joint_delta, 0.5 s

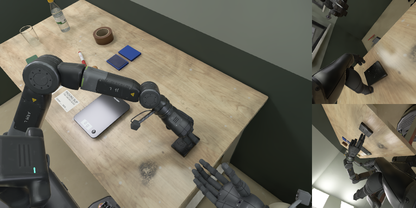R joints -16 103 31 95 7 79 -85, 431 -285 268, 1 84 54, 0 54 -84, 96, tips 15 -8 124, 21 103 125, 4 102 125, -13 103 121, -28 99 105. L joints 147 -1 -137 85 -2 30 114, 519 -109 81, 24 1 -97, 0 100 1, 80, tips 15 1 124, 24 -94 126, 6 -94 125, -10 -41 65, -22 -39 59. Torso joints 173. Camera 242 -351 799, 36 47 -81, 69 -71 -11

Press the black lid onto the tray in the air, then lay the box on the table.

R497501500498502501498500t500500500i500499500m500500500r500500500l500500500 L529595572542356560615499t500500500i500501500m500501500r500500500l500500500
